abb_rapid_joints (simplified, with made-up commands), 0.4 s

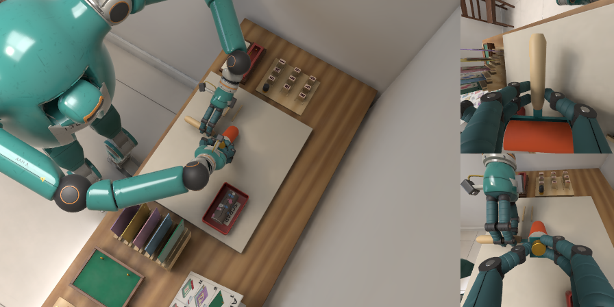R joints 86 8 -61 53 107 -64 34, 467 232 136, -21 68 -71, 96 28 -1, 11, tips 0 -15 144, 12 13 145, -12 15 145. L joints 16 75 -19 111 112 -54 -61, 390 255 76, 19 -71 -68, -15 66 -74, 15, tips 0 17 145, 12 -15 146, -12 -15 146. Torso joints 483. Base. Camera 740 -150 1412, -17 28 -94, 72 69 7
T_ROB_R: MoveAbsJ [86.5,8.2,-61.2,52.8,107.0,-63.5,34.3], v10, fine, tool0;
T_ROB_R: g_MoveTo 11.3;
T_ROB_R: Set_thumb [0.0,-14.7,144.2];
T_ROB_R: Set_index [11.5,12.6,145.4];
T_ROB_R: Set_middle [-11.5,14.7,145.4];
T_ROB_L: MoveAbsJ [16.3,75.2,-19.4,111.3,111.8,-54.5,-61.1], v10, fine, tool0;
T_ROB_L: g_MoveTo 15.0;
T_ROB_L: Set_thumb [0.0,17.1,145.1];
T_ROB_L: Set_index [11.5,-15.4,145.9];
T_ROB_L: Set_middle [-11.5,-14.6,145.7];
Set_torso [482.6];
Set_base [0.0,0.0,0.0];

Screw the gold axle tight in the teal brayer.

T_ROB_R: MoveAbsJ [88.3,9.5,-65.6,53.3,111.8,-61.2,84.9], v50, fine, tool0;
T_ROB_R: g_MoveTo 0.0;
T_ROB_R: Set_thumb [0.0,5.2,134.2];
T_ROB_R: Set_index [11.5,-0.4,139.4];
T_ROB_R: Set_middle [-11.5,-0.3,139.4];
T_ROB_L: MoveAbsJ [16.0,75.4,-19.2,111.6,111.7,-54.3,-61.3], v10, fine, tool0;
T_ROB_L: g_MoveTo 0.0;
T_ROB_L: Set_thumb [0.0,-12.1,129.8];
T_ROB_L: Set_index [11.5,7.1,135.9];
T_ROB_L: Set_middle [-11.5,5.7,136.6];
